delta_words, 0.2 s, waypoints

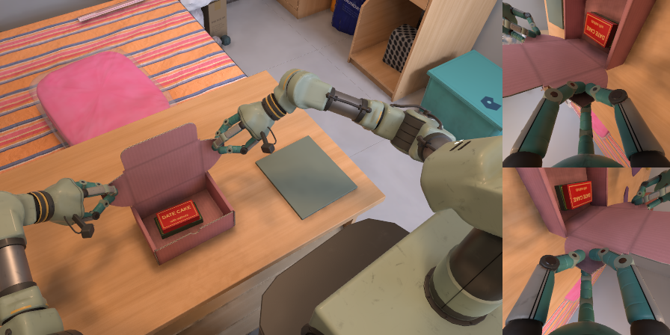R -59 781 659, -77 61 -19, -64 -70 33, 9, tips 0 -11 147, 12 7 147, -12 7 147. L -298 782 514, 53 62 59, -1 69 -72, 3, tips 0 6 147, 9 -5 148, -11 -7 148. Base. Camera 943, 2 80 61, 100 -2 0

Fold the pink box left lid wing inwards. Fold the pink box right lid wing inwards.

R near 2 tipnear 1 cw 7 close 9t500506500i492496500m500500500 L right 2 near 1 tipnear 1 ccw 7 tipright 1t500486491i480511486m521513486 B500501500
